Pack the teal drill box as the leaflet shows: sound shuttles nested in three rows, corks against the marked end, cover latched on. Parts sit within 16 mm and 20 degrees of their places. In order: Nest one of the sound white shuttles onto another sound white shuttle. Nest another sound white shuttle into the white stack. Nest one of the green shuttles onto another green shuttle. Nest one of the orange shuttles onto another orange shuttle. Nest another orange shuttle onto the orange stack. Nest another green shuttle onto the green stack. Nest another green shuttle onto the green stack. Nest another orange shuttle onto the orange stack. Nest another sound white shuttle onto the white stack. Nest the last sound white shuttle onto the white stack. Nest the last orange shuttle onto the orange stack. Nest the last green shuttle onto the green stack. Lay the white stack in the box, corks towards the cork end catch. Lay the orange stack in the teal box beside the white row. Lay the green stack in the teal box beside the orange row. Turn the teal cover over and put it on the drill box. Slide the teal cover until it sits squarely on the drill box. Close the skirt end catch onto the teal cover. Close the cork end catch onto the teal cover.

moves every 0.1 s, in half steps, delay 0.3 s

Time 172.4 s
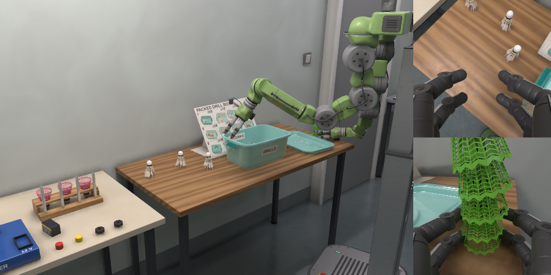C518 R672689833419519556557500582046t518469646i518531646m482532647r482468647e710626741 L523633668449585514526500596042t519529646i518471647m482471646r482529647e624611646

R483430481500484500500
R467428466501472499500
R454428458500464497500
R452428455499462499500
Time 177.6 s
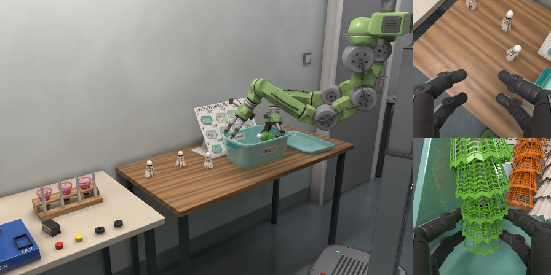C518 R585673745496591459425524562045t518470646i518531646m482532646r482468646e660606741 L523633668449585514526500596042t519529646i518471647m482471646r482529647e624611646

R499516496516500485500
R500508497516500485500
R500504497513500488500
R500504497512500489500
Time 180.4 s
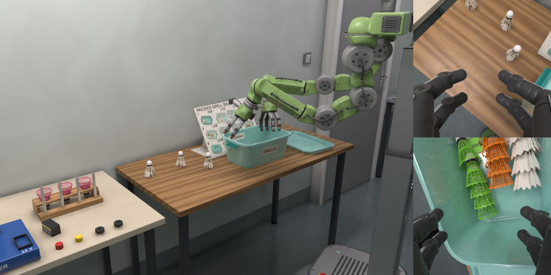C518 R581655748507596474463527589105t518440647i518560647m482560647r482440647e650592741 L523634668449585514526500596042t519529646i518471647m482471646r482529647e624611646

R503494492500538500500
R503492492499538499500e517510495
R503492492499538499500
R503494492500538500500
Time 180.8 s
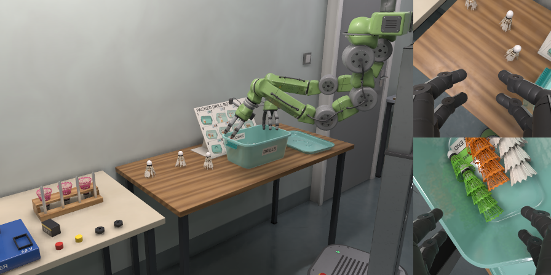C518 R581653747500596473490527596106t518439647i518561647m482561647r482439647e654592740 L523634668449585514526500596042t519529646i518471647m482471646r482529647e624611646

R503492492500538500500
R503492492499538499500
R503492492499538499500
R503494492500538500500
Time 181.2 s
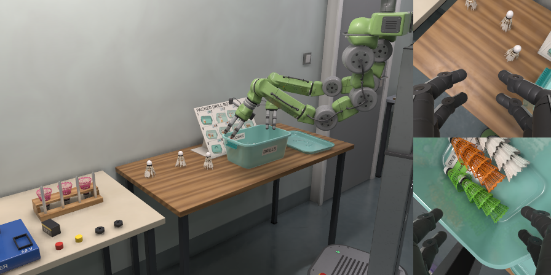C518 R581652745493596473517528595106t518439647i518561647m482561647r482439647e658594738 L522634668449585514526500596042t519529646i518471647m482471646r482529647e624611646

R503494492500538500500
R503492492500538500500
R503492492499538499500
R503494492499536499500
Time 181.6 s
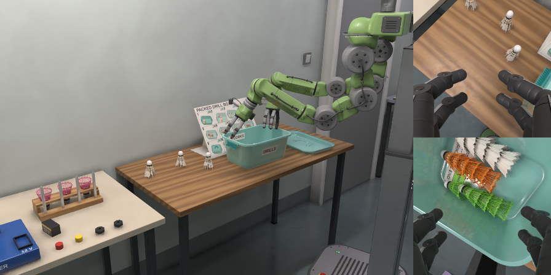C518 R581651743486596476543528586106t518439647i518561647m482561647r482439647e662595736 L523634668449585514526500596042t519529646i518471647m482471646r482529647e624611646

R502494493500534500500e510508491 Le499498501
R502494493500530500500
R503494495500526500500
R503496495500520500500
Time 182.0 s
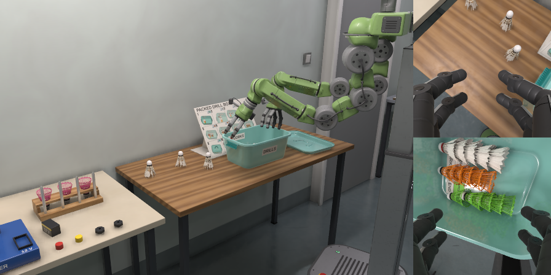C518 R580649742481596480565528571106t518439647i518561647m482561647r482439647e666595734 L523634668449585514526500596042t519529646i518471647m482471646r482529647e624611646

R503498497500512500500
hold
R503498500
hold
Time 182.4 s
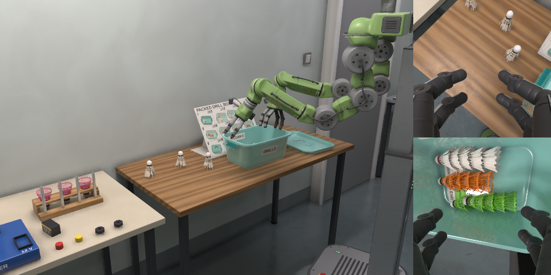C518 R580649741478596483576528559106t518439647i518561647m482561647r482439647e669597732 L523633668449585514526500596042t519529646i518471647m482471646r482529647e624611646

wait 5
R503496500 L503496500
Re496504501 Le494506500
Re496514501 Le491514502
Re496520501 Le489520502
Re494518503 Le487522504
